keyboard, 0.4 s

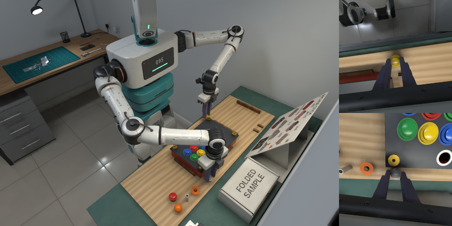R 146 831 493, 0 100 0, 79 0 62, 28. L 185 830 898, 0 100 0, 70 0 71, 23. Base. Camera 1681, -3 67 74, 100 4 0

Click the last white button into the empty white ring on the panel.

R> r4 x28 L> x22
